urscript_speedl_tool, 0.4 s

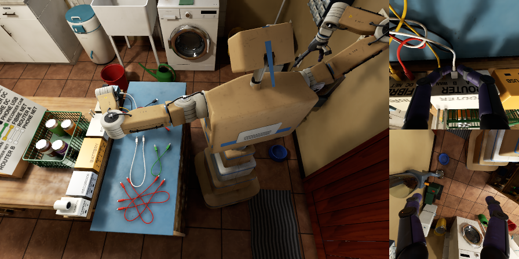R 593 811 850, 0 100 0, -97 0 -24, 126, tips 0 -74 146, 0 74 147. L -497 1015 588, -28 96 1, -6 -1 -100, 10, tips 0 14 146, 0 -13 146. Base. Camera 1077, -3 88 48, 100 3 0

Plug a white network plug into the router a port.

speedl(in_tool([0.000, 0.000, 0.000, 0.00, 0.00, 0.00]), a=5) # right
rq_move(0) # right
set_thumb([0.000, 0.000, 0.000]) # right
set_index([0.000, 0.000, 0.000]) # right
speedl(in_tool([0.068, 0.008, -0.135, 0.03, 0.00, 0.08]), a=5) # left
rq_move(212) # left
set_thumb([0.000, 0.012, 0.000]) # left
set_index([0.000, -0.014, 0.000]) # left
set_base([0.000, 0.000, 0.000])
